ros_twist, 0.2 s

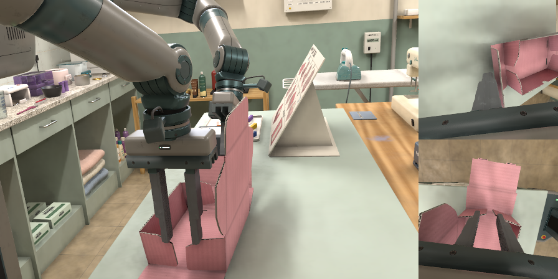R 551 -205 71, 2 0 -100, -100 2 -2, 38. L 556 107 57, -1 -47 -88, -2 -88 47, 0. Base. Camera 762 -779 406, -25 92 -29, 97 24 -7

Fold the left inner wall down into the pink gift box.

right_twist: {linear: {x: 0.000, y: 0.000, z: 0.000}, angular: {x: 0.00, y: 0.00, z: 0.00}}
right_gripper: {position: 0.040}
left_twist: {linear: {x: -0.003, y: -0.050, z: -0.027}, angular: {x: -0.19, y: -0.11, z: 0.09}}
left_gripper: {position: 0.000}
cmd_vel: {linear: {x: 0.000, y: 0.000}, angular: {z: 0.00}}
